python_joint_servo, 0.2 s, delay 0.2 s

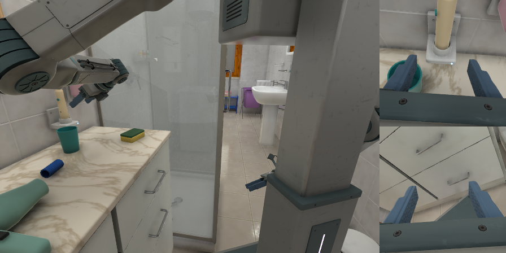R joints -20 1 62 83 -67 -103, 209 -64 662, 17 91 -38, 80 -36 -48, 70. L joints -21 55 119 -6 -86 91, 418 601 1040, 38 74 -56, 89 -45 1, 70. Torso joints 916. Camera -406 372 1183, 92 -24 -32, -26 -97 0
right.servo_j([-0.352, 0.023, 1.080, 1.457, -1.169, -1.803])
right.gripper.move(0.070)
left.servo_j([-0.370, 0.967, 2.084, -0.099, -1.494, 1.595])
left.gripper.move(0.070)
torso.move(0.916)

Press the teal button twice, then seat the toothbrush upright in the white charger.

right.servo_j([-0.352, 0.022, 1.081, 1.455, -1.168, -1.802])
left.servo_j([-0.385, 0.935, 2.193, -0.131, -1.595, 1.577])
